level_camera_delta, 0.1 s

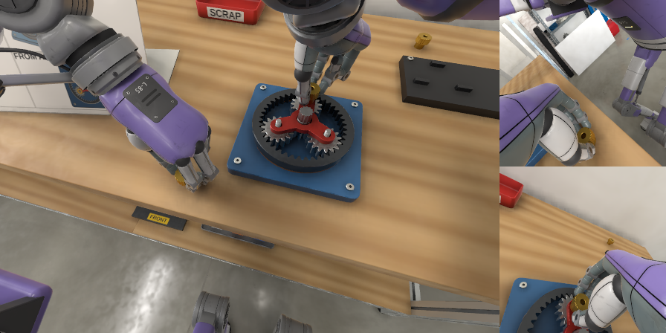R 91 236 271, -1 100 0, 68 1 74, 19, tips 13 28 124, 24 63 125, 6 63 125, -10 41 57. L -90 278 151, 0 100 0, -86 0 50, 20, tips 16 -28 124, 24 -63 125, 6 -63 126, -10 -43 56. Base. Head 15 60. Camera 302, 0 86 50, 100 0 0

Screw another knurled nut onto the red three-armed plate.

R499499501500556499485t504512497i499495498m500496499r500500500 L500500500500500500485t500488497i499506498m500505498r500500500 B500500500
